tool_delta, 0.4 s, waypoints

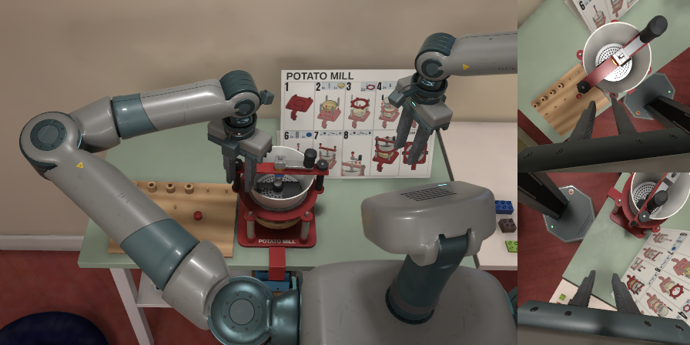R 342 862 801, 0 100 0, -40 0 92, 40. L -29 915 754, -1 100 1, 86 1 -51, 37. Base. Camera 1131, 1 76 65, 100 -1 0

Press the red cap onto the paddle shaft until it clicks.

R500500500500500500500 L479388641499499539500 B500500500
